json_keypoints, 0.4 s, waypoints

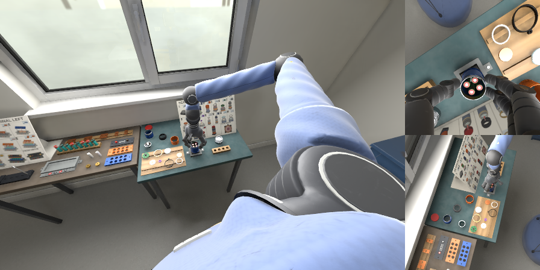R 619 -334 72, 0 0 -100, 82 58 0, 51, tips 0 -38 176, 15 35 178, -15 36 178. Head -35 46. Camera 122 -53 767, 57 -39 -72, -57 -82 0
{"arm": {"points": [618.3, -334.7, 191.7, 589.8, -354.8, 71.5, 647.7, -314.0, 71.8], "thumb": [0.0, -37.6, 176.4], "index": [15.2, 35.3, 178.2], "middle": [-15.2, 36.0, 178.0]}, "head": [-0.606, 0.803]}

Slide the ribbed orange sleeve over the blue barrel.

{"arm": {"points": [618.5, -335.2, 210.0, 584.7, -359.0, 89.8, 653.3, -310.7, 90.2], "thumb": [0.0, -44.2, 176.4], "index": [15.2, 42.2, 178.2], "middle": [-15.2, 42.6, 178.0]}, "head": [-0.604, 0.803]}
